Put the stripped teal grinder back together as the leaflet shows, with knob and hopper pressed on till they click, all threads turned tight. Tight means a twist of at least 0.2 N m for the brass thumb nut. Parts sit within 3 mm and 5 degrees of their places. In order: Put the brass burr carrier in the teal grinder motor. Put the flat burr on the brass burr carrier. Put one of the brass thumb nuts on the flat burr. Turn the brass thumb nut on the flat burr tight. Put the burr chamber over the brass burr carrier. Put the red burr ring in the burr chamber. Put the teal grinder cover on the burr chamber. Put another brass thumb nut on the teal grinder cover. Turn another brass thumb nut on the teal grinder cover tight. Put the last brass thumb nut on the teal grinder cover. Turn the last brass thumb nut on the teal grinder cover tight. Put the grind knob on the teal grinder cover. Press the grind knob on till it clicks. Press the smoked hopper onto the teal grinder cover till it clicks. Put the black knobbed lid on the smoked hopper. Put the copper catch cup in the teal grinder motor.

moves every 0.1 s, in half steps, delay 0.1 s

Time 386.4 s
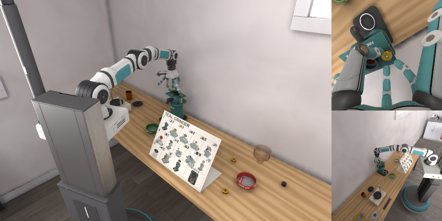C530 R504684646500600500572500569034t500475647i610464632m515521646r485520646l388463630e456599559

hold
R500510496
R500520496
R499520497
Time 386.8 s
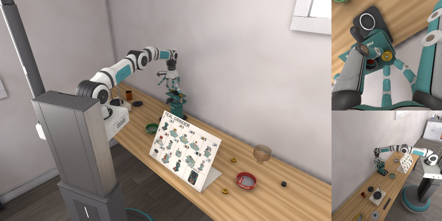C530 R504686646500600500572500569034t500475647i610464632m515521646r485520646l388463630e456601559

R499512497
hold
R500500496
hold
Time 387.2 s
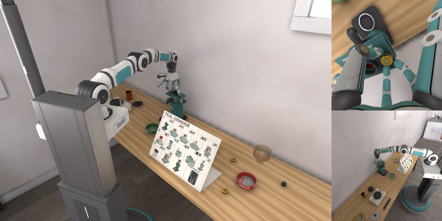C530 R504689646500600500572500569034t500475647i610464632m515521646r485520646l388463630e456602559

Rt500503500m498497500r502498500l499500499
Rt500505500m497496500r503497500
Rt500505500r503496500
Rt500505500m497496500r503496500
Rt500501500m500499500r500499500
